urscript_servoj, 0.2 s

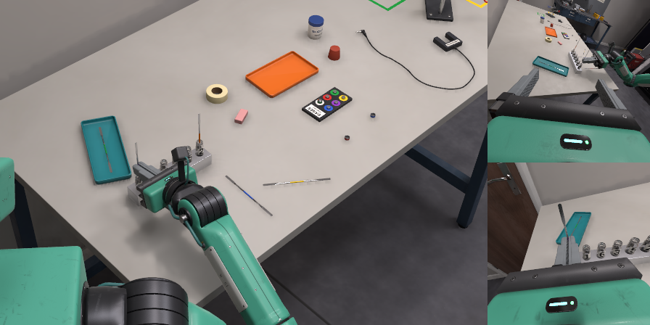R joints 7 40 -9 125 -127 42 -6, 587 -222 91, 78 57 -26, 59 -81 0, 2. L joints 45 43 -29 108 -76 58 -24, 606 130 226, 26 -93 -27, -93 -31 17, 110. Torso joints 585. Camera -580 -295 1275, 70 -8 -71, -8 -100 3
servoj([0.1224, 0.6900, -0.1563, 2.1813, -2.2169, 0.7351, -0.1111]) # right
rq_move(251) # right
servoj([0.7852, 0.7497, -0.5035, 1.8910, -1.3313, 1.0044, -0.4203]) # left
rq_move(0) # left
set_torso([0.585])

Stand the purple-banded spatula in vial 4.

servoj([0.1217, 0.6912, -0.1556, 2.1818, -2.2157, 0.7355, -0.1106]) # right
rq_move(200) # right
